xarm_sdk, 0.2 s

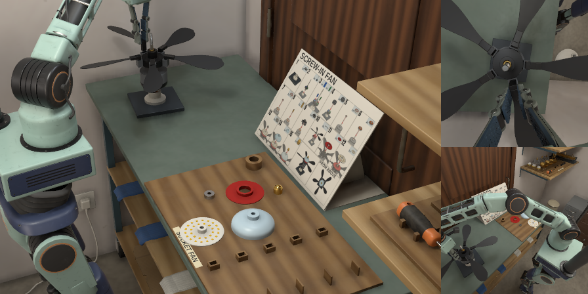R 477 468 229, -2 -3 -100, -98 -21 3, 15. Base. Camera -299 -1432 1122, 41 73 -54, 87 -49 -1
arm.set_servo_cartesian([476.8, 467.9, 228.9, 178.5, -1.2, -77.9])
arm.set_gripper_position(93)
base.move(0.0, 0.0, 0.0)

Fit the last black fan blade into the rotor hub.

arm.set_servo_cartesian([476.8, 467.9, 226.9, 178.5, -1.2, -77.9])
arm.set_gripper_position(0)
base.move(-0.1, 0.2, 0.0)
